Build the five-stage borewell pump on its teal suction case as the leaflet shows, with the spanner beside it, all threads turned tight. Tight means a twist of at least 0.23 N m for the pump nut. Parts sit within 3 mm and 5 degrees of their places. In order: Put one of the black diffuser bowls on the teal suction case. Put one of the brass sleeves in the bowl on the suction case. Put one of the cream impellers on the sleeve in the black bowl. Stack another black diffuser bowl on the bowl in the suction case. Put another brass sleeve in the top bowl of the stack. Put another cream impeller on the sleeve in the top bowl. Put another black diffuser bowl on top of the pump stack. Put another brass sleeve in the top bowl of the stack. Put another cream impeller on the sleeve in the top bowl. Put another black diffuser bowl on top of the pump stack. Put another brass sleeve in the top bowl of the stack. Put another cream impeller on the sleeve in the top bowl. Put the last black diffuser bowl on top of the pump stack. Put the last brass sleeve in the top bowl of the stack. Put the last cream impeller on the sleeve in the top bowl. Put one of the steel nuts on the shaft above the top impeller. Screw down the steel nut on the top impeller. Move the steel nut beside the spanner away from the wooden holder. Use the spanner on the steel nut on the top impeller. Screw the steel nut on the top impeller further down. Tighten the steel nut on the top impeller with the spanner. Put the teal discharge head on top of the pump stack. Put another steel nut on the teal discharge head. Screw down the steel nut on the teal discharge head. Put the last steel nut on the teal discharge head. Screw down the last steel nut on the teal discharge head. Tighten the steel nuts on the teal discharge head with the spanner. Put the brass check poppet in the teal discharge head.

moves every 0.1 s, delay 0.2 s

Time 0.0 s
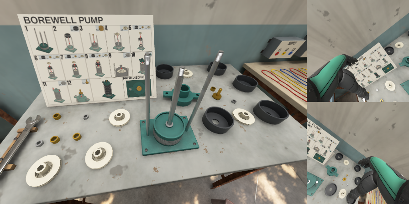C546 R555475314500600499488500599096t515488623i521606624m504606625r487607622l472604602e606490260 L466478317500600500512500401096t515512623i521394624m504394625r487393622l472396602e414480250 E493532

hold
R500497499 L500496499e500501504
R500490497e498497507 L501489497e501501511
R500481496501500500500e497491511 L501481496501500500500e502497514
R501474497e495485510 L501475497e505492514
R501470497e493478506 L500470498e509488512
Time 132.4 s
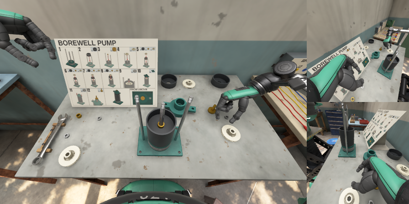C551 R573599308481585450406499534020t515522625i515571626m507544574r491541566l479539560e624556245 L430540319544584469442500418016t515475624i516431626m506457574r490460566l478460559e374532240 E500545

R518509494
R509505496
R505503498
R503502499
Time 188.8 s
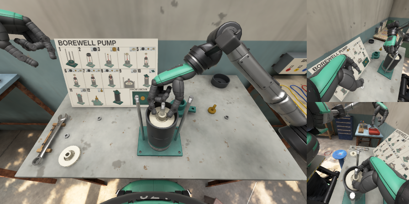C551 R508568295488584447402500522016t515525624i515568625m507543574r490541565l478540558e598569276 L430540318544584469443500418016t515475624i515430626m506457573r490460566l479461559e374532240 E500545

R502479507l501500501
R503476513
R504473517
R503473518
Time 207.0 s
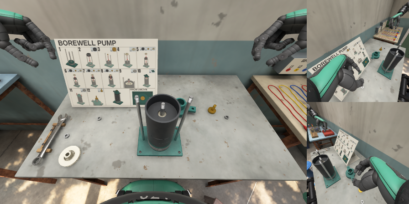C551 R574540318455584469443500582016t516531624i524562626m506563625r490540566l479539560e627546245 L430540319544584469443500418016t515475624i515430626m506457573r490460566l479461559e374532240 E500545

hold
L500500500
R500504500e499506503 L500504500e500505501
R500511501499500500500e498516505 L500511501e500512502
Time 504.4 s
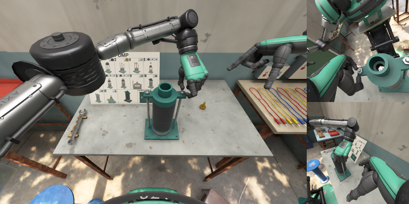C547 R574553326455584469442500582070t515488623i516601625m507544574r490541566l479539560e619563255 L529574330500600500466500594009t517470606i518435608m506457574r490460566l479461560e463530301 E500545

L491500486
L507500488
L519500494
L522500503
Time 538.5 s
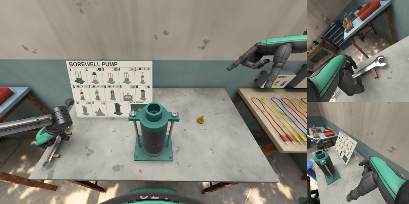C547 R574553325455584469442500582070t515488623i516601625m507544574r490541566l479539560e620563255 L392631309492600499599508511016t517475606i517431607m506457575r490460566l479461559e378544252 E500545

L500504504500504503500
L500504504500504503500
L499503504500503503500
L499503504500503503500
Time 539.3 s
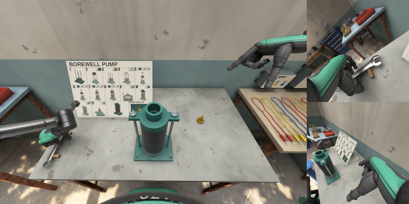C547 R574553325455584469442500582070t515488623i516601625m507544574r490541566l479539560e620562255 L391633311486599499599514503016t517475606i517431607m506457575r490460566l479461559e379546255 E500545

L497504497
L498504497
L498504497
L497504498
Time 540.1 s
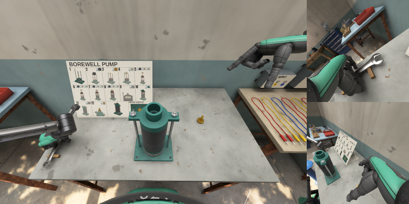C547 R574553325455584469442500582070t515488623i516601625m507544574r490541566l479539560e620563255 L389637309485599499599515502017t517475606i517431607m506456575r490460566l479461559e379547254 E500545

L498504498
L500500500
hold
hold
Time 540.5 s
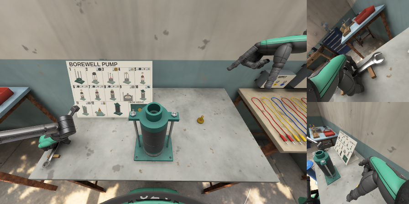C547 R574553325455584469442500582070t515488623i516601625m507544574r490541566l479539560e620563255 L389638309485599500599515502016t517475606i517431607m506456575r490460566l479461559e379547254 E500545

hold
hold
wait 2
L500498500500500497500t501501501
L500497500500500495500
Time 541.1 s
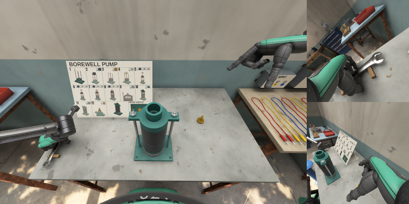C547 R574553325455584469442500582070t515488623i516601625m507544574r490541566l479539560e620563255 L389638309485599500599515502017t517475606i517431607m506456575r490460566l479461559e379547254 E500545

L500497500500500494500
L500498500500500494500
L500498499t500499499
hold
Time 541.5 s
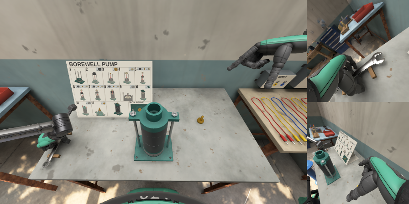C547 R574553325455584469442500582070t515488623i516601625m507544574r490541566l479539560e620563255 L389637309491600499600509502017t518476607i517431607m506456575r490460566l479461559e378546252 E500545

hold
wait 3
Lt500495500i500505500
Lt500490500i501510500
Lt500498500i500502500m500500499
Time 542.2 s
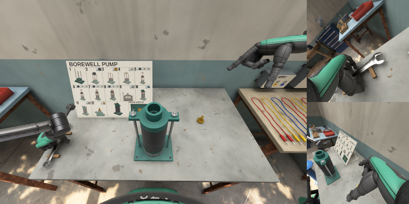C547 R574553325455584469442500582070t515488623i516601625m507544574r490541566l479539560e620563255 L389637309493600499600507502016t518475606i517431607m506456575r490460566l479461559e378545251 E500545

Lt500502500i500501500m500501500
Li500502500
Lt500499499i501506498m500500498r500500499l500500499
Lt500499500i500502500m500499500r499500500l499500500
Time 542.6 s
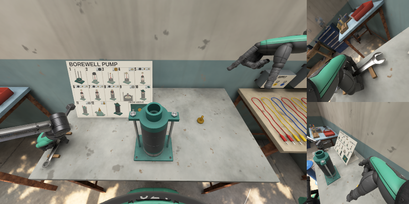C547 R574553325455584469442500582070t515488623i516601625m507544574r490541566l479539560e620563255 L389637309493600499600507502010t518471606i518436608m506457574r490460566l479461559e378545251 E500545

Lt500496500i500499500
Lt500499500i500501500m500500501r500500501
Lt501497499i501504499m500500499r500499499l501500499
Lt500495498i501507497m500500497r500500497l501499497
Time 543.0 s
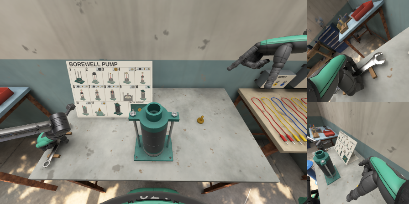C547 R574553325455584469442500582070t515488623i516601625m507544574r490541566l479539560e620563255 L389637309493600499600507502007t517469606i518438608m506456574r490460566l478461559e378545251 E500545

Lt500493498i501507497m500500497r500500497
Lt500492497i501507497m500500497r500500497l501500497
Lm500500497r500500497l501500498
Li501508497m500500497l500500498
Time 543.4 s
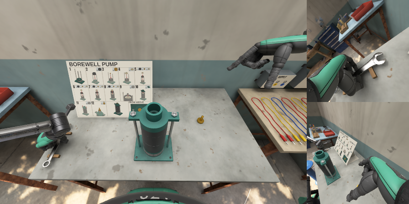C547 R574553325455584469442500582070t515488623i516601625m507544574r490541566l479539560e620563255 L389637309493600499600507502005t517468606i518440607m506456570r490460563l479460556e378545251 E500545

Lm500500497r500500497l500500498
Lm500500497l500500498
L500499500m500500497r500499497l500499498
L500494500
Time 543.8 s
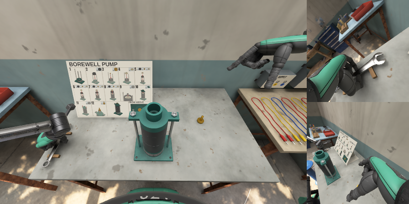C547 R574553325455584469442500582070t515488623i516601625m507544574r490541566l479539560e620562255 L389637309493600499600507502004t517467606i518440608m506456567r490460560l479460554e378545251 E500545

L500490500t501494497m500499498l500499498
L500491500m500499498r500499499
L500495500
L500498500
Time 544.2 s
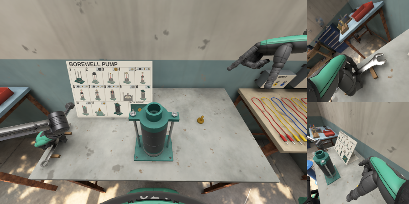C547 R574553325455584469442500582070t515488623i516601625m507544574r490541566l479539560e620562255 L389634309493600500600507502005t518467606i518440608m506455564r490459557l478459551e377544250 E500545

Lr500499499l500499500
hold
hold
hold
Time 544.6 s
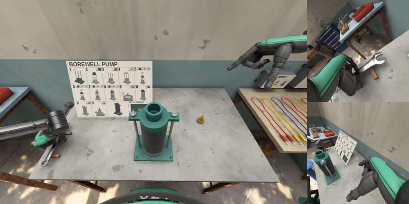C547 R574553325455584469442500582070t515488623i516601625m507544574r490541566l479539560e620562255 L389634309493600499600507502005t518467606i518440608m506455563r490458556l478458551e377544250 E500545

hold
hold
hold
hold
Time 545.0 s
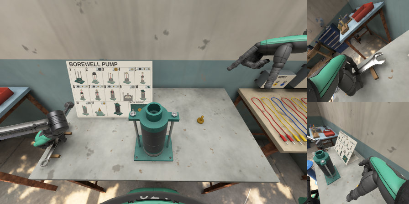C547 R574553325455584469442500582070t515488623i516601625m507544574r490541566l479539560e620562255 L389634309493600499600507502005t518467606i518440608m506455563r490458556l478458551e377544250 E500545

hold
hold
hold
hold
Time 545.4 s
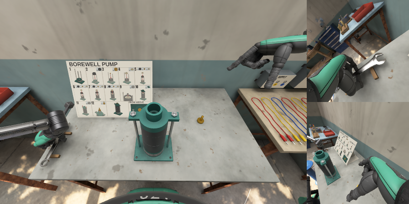C547 R574553325455584469442500582070t515488623i516601625m507544574r490541566l479539560e620563255 L389634309493600499600507502005t518467606i518440608m506455563r490458556l478458551e377544250 E500545

hold
hold
hold
hold
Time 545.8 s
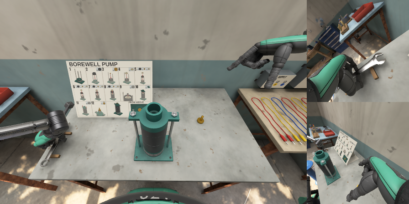C547 R574553325455584469442500582070t515488623i516601625m507544574r490541566l479539560e620563255 L389634309493600499600507502005t518467606i518440608m506455563r490458556l478458551e377544250 E500545

hold
hold
hold
hold
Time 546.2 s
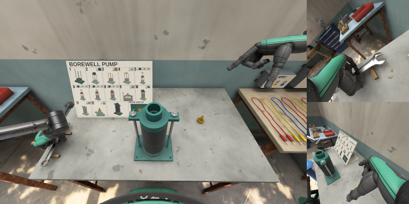C547 R574553325455584469442500582070t515488623i516601625m507544574r490541566l479539560e620563255 L389634309493600499600507502005t518467606i518440608m506455563r490458556l478458551e377544250 E500545

hold
hold
hold
hold
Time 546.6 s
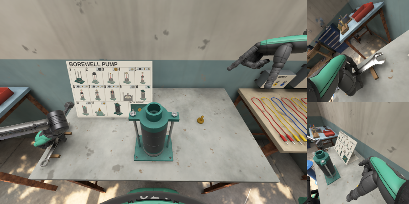C547 R574553325455584469442500582070t515488623i516601625m507544574r490541566l479539560e620563255 L389634309493600499600507502005t518467606i518440608m506455563r490458556l478458551e377544250 E500545

hold
L505498500
L509498500
L512497500t500495498r499499500
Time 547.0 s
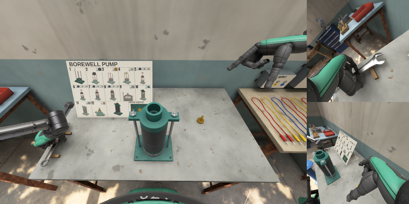C547 R574553325455584469442500582070t515488623i516601625m507544574r490541566l479539560e620563255 L390634309493600499600507502005t518467606i518440608m506455563r490458556l478458551e377544250 E500545

L511498500
L507498500
L503499500i502507496
hold
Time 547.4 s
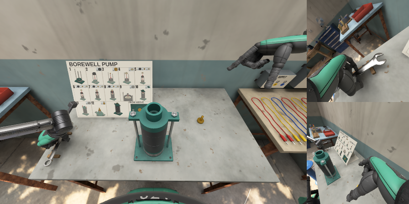C547 R574553325455584469442500582070t515488623i516601625m507544574r490541566l479539560e620562255 L394633309493600500600507502005t518468607i518440608m506455563r490457556l478458551e378545251 E500545

hold
hold
hold
hold
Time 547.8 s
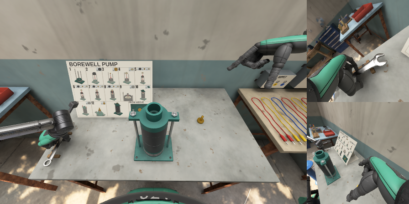C547 R574553325455584469442500582070t515488623i516601625m507544574r490541566l479539560e620562255 L394633309493600499600507502005t518468607i519440608m506455563r489457556l478458551e378545252 E500545

hold
hold
hold
hold
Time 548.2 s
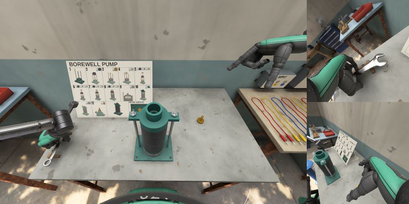C547 R574553325455584469442500582070t515488623i516601625m507544574r490541566l479539560e620563255 L394633309493600499600507502005t518468607i519440608m506455563r489457556l478458551e378545252 E500545

hold
hold
hold
hold
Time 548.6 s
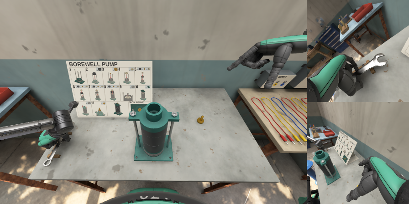C547 R574553325455584469442500582070t515488623i516601625m507544574r490541566l479539560e620563255 L394633309493600499600507502005t518468607i519440608m506455563r489457556l478458551e378545252 E500545

hold
hold
hold
hold
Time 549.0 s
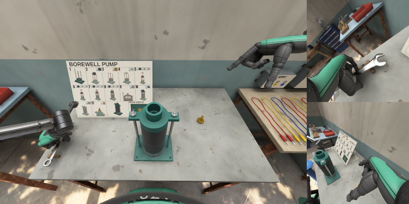C547 R574553325455584469442500582070t515488623i516601625m507544574r490541566l479539560e620563255 L394633309493600499600507502005t518468607i519440608m506455563r489457556l478458551e378545252 E500545

hold
hold
hold
hold
hold
